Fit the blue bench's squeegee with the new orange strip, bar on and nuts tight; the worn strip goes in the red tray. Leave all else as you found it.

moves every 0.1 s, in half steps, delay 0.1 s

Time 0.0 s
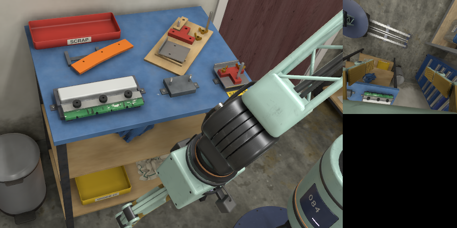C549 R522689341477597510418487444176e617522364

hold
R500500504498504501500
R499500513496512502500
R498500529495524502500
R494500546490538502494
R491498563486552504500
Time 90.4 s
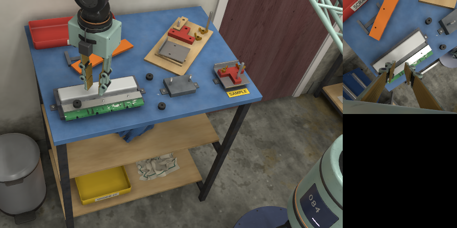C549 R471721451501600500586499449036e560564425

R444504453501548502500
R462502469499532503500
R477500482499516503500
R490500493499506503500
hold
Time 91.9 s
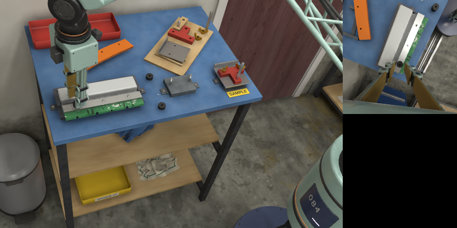C549 R462725443500600500551500414036e554570421

R500518500500570500500
R500514500501564502500
R500512500501552502500
R500508500500534500500
R500506500500520500480
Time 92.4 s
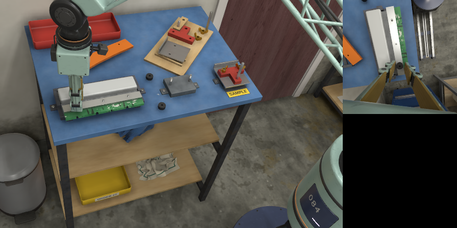C549 R462728443500600500502500400036e553572421

R500504500
hold
hold
hold
hold
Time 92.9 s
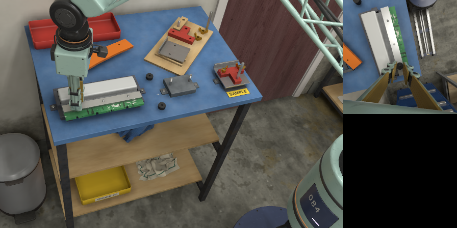C549 R462729443500600500498500400023e553572421

hold
R500500500500500500490
hold
hold
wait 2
R500500500500492500500
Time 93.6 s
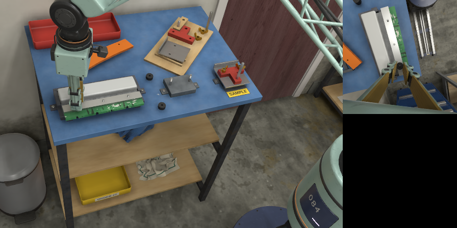C549 R462729443500600500498500400023e553572421

R500500500500482500500
R500500500500462500500
R500500500500442500500
R500500500500426500500
R500500500500420500500
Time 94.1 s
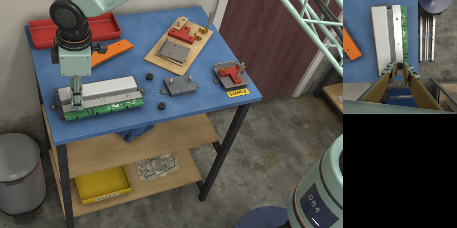C549 R462729443500600500531500405023e553572421

R500500500500418500500
R500500500500416500500
R500500500500416500500
R500500500500416500500
R502500499500416500500
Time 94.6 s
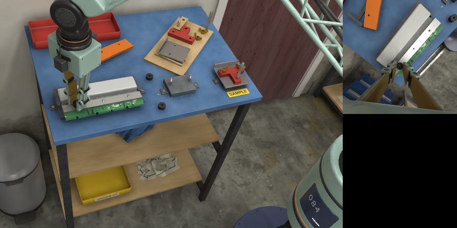C549 R462729443500600500588500453023e553572421

R502500499500416500500
R502500499500418500500
R502500499502418499500
R502500499502416499500
R502500499500416500500
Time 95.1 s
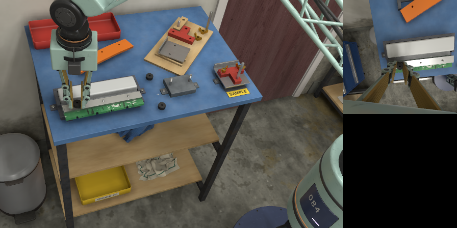C549 R462729443500600500596500527023e553572421

R502500499502416499500
R502500499502416499500
R502500499500416500500
R502500499500416500500
R501500497502416499500
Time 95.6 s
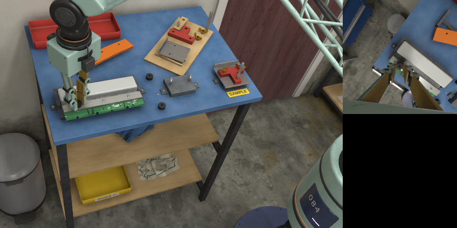C549 R462729443500600499550501587023e553572421

R500500500502416499500
R500500500500416500500
R500500500502418499500
R500500500502418499500
R500500500500416500500
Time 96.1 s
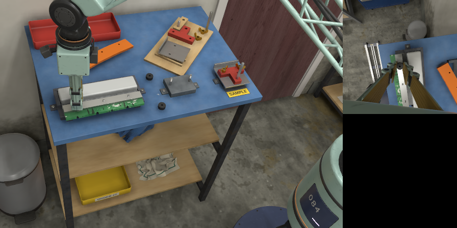C549 R462729443500600500476500597023e553572421

R500500500500416500500
R500500500500416500500
R500500500500416500500
R500500500501416502500
R500500500501418502500
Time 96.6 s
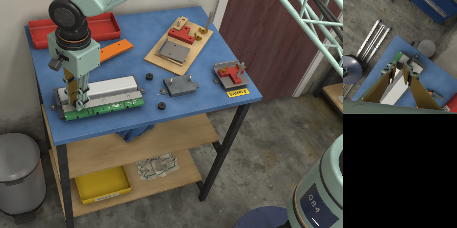C549 R462729443500600500415500552023e553572421

R500500500500418500500
R500500500500416500500
R500500500501416502500
R500500500500416500500
R500500500500416500500
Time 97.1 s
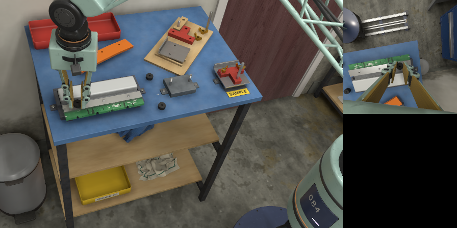C549 R462729443500600500402500478023e553572421

R500500500500416500500
R500500500500418500500
R500500500500426500500
R500500500500438500511
R500500500500456500500
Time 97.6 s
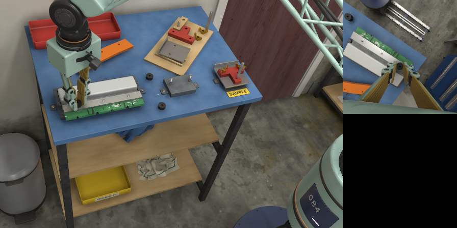C549 R462729443500600500441500419023e553572421

R500500500500478500500
R500500500500500500500
R500500500500520500500
R500500500500542500500
R500500500500560500500
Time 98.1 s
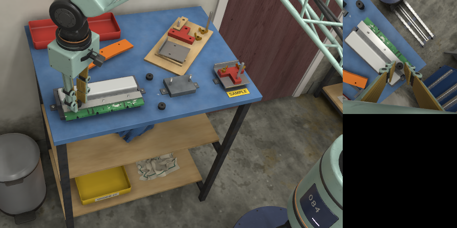C549 R462729443500600500445500416034e553572421

R500500500500574500500
R500500500500582500500
R500500500500584500500
R500500500500584500500
R500500500500584500500
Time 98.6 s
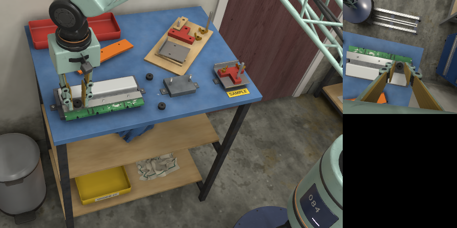C549 R462729443500600500404500472034e553572421

R500500500500582500500
R500500500501582502500
R500500500501584502500
R500500500500584500500
R500500500500584500500
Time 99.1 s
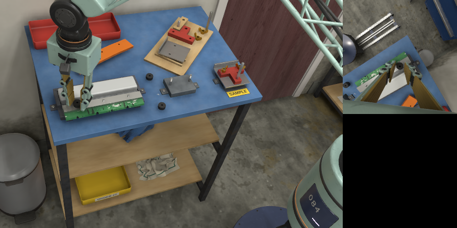C549 R462728443500600500411500546034e553571421

R500502500500582500500
R500500500500582500500
R500500500500584500500
R500500500500584500500
R500500500500584500500
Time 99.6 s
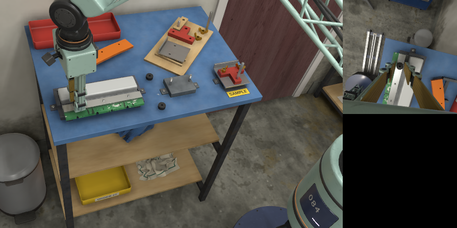C549 R462729443500600500469500595034e553572421

R500500500500582500500
R500500500500582500500
R500500500500584500500
R500500500500584500500
R500500500500584500500
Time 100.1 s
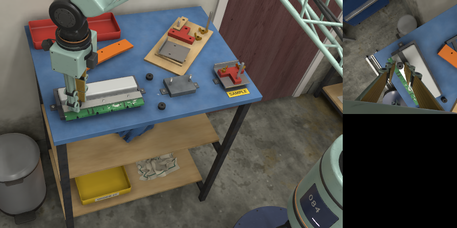C549 R462729443500600500544500590034e553572421

R500498500500584500500
R498500501500584500500
R500500500501582502500
R500500500501582502500
R500500500500584500500
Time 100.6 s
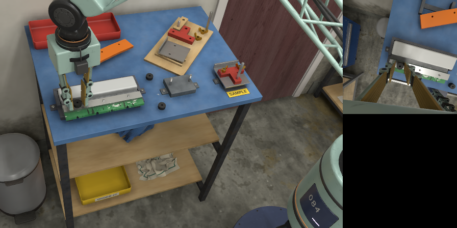C549 R462729443500600500594500535034e553572421

R500500500498584501500
R500502500498584501500
R500500500500582500500
R500500500500582500500
R500500500500584500500
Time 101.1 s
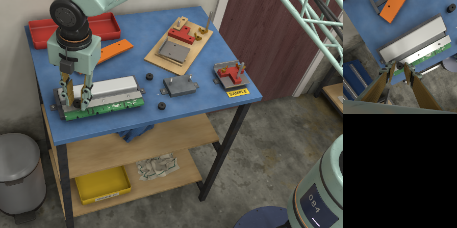C549 R462729443500600500592500460034e553572421

R500498500500584500500
R500500500500582500500
R502500499500582500500
R500500500500580500500
R500500500500574500500
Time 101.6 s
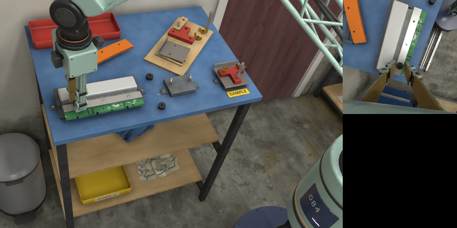C549 R462729443500600500538500408034e553572421

R500500500500560500485
R500500500500540500500
R500500500500520500500
R500500500500508500500
hold
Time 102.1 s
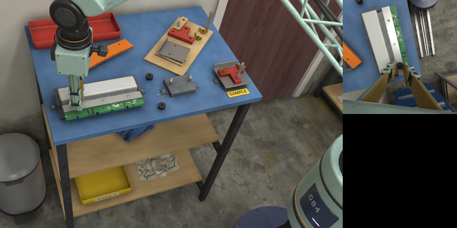C549 R462729443500600500499500400025e553572421

hold
R500500500500498500493
R500500500500498500504
hold
hold
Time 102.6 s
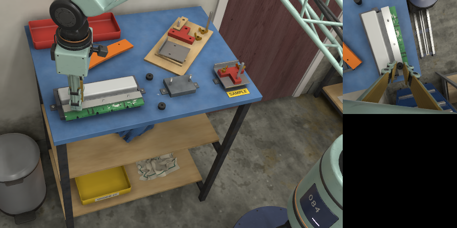C549 R462729443500600500499500400024e553572421

R500500500500492500500
R500500500500482500500
R500500500500462500500
R500500500500444500500
R500500500500428500500
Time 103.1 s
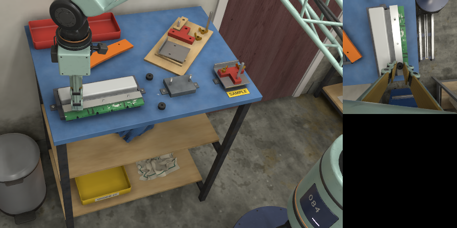C549 R462729443500600500525500403025e553572421

R500500500500420500500
R500500500500416500500
R500500500500416500500
R500500500500418500500
R500500500500418500500
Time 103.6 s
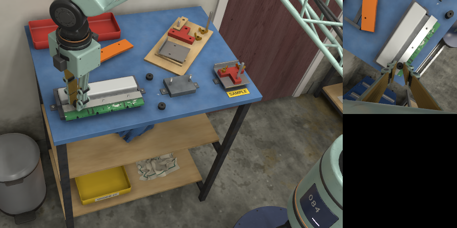C549 R462729443500600500584500446025e553572421

R500500500500416500500
R500500500500416500500
R500500500500416500500
R500500500500416500500
R500500500500418500500
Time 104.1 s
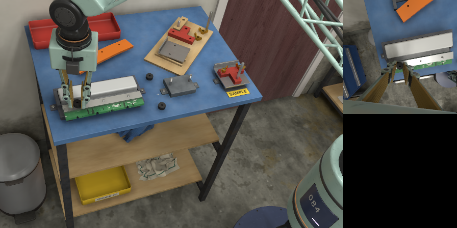C549 R462729443500600500598500521025e553572421

R500500500500418500500
R500500500500416500500
R500500500500416500500
R500500500500416500500
R500500500500418500500
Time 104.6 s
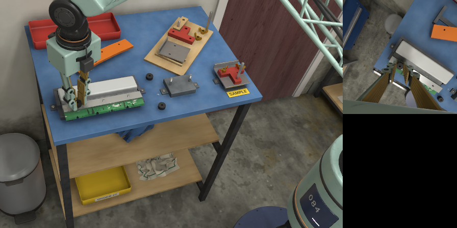C549 R462728443500600500556500583025e553572421

R500500500500418500500
R500500500500416500500
R500500500500416500500
R500500500500416500500
R500500500500416500500
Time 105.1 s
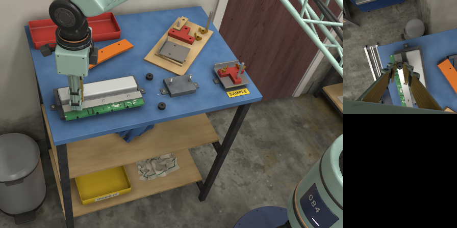C549 R462728443500600500483500599025e553572421

R500500500500416500500
R500500500500418500500
R500500500500418500500
R500500500500416500500
R500500500500416500500
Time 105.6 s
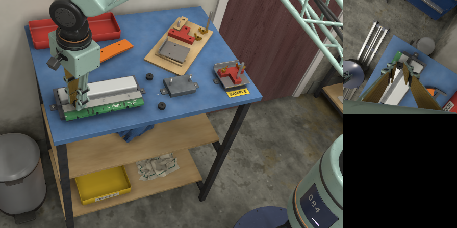C549 R462728443500600500419500559025e553572421

R500500500500416500500
R500500500500416500500
R500500500500418500500
R500500500500418500500
R500500500500416500500
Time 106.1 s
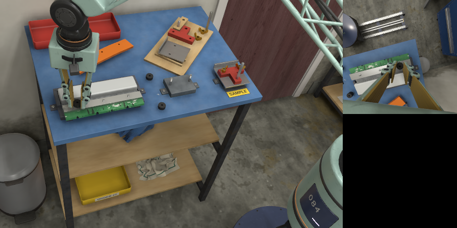C549 R462728443499600500401499487025e553571421

R500500500500416500500
R500500500502416499500
R500500500502418499500
R499500498502426499500
R500500500499438498510
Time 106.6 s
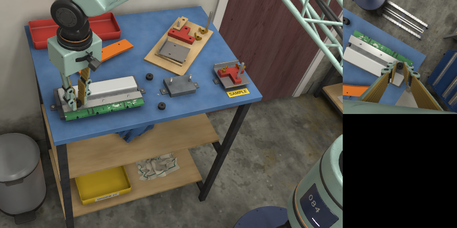C549 R462728443499600500436499423025e553571421

R500500500499456498509
R500500500502478499500
R499500498502500499500
R500500500500520500500
R501500502500542500500
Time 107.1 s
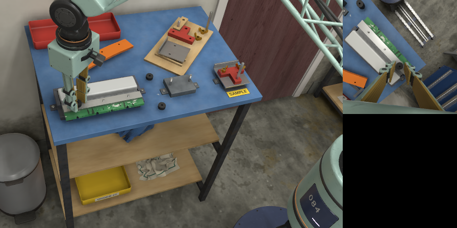C549 R462728443500600500448500415034e553572421

R500500500500560500500
R499500498500574500500
R500502500500582500500
R500500500500584500500
R500500500500584500500
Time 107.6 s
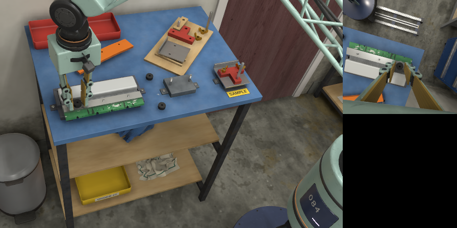C549 R462728443500600500406500465034e553572421

R500500500500584500500
R500500500500584500500
R500500500500582500500
R500500500500582500500
R500498500500584500500
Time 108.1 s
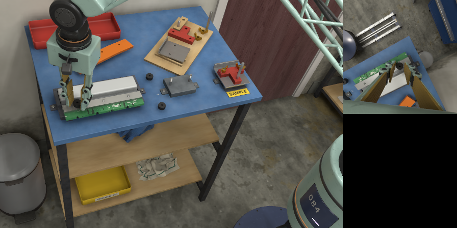C549 R462729443500600500408500540034e553572421

R500500500500584500500
R500500500500584500500
R500500500500582500500
R500500500500582500500
R500500500500584500500
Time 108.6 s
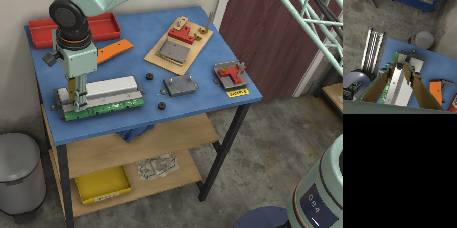C549 R462728443500600500462500592034e553572421

R500500500500584500500
R500500500500584500500
R500500500500582500500
R500500500500582500500
R500500500500584500500
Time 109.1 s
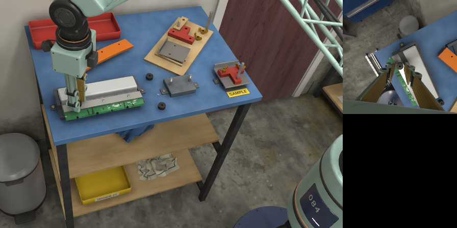C549 R462728443500600500537500593034e553572421

R500500500500584500500
R500500500500584500500
R500500500500582500500
R500500500500582500500
R500500500500584500500
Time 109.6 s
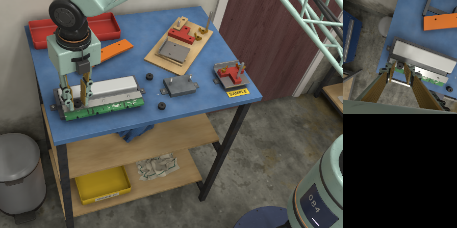C549 R462728443500600500591500541034e553572421

R500500500500584500500
R500500500500584500500
R500500500500584500500
R500500500501582502500
R500500500501582502500
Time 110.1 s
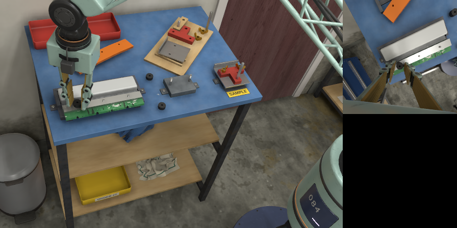C549 R462728443500600500594500466034e553572421

R500500500500584500500
R500500500500584500500
R500500500500582500500
R500500500500582500500
R500500500500580500500
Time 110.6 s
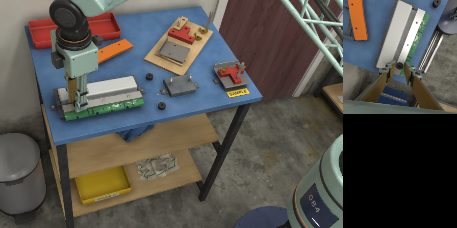C549 R462728443500600500544500410034e553572421

R500500500500574500500
R500498500500560500485
R500500500500540500500
R500502500500520500500
R500500500500508500500
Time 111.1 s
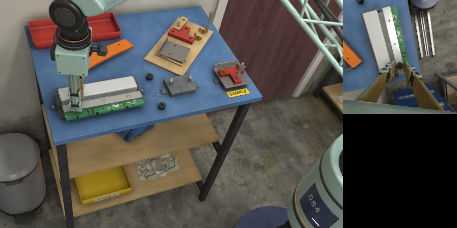C549 R462728443500600500499500400034e553572421

hold
hold
hold
hold
hold
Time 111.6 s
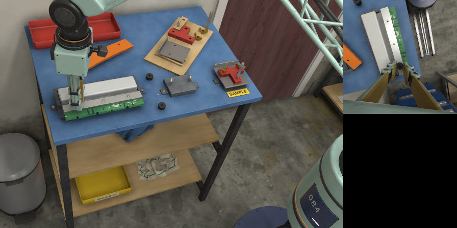C549 R462728443500600500498500400025e553572421

R500500500500492500492
R500500500500480500500
R500500500500462500500
R500500500500442500500
R500500500500428500500
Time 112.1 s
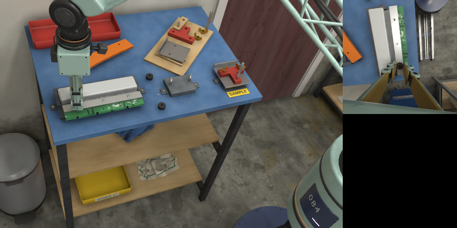C549 R462728443500600500525500403025e553572421

R500500500500420500500
R500500500500418500500
R500500500500416500500
R500500500500416500500
R500500500500416500500
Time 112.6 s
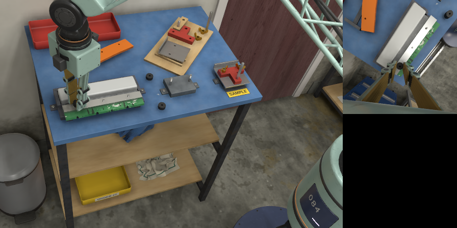C549 R462728443500600500584500446025e553572421

R500500500500416500500
R500500500500416500500
R500500500500418500500
R500500500500418500500
R500500500500416500500
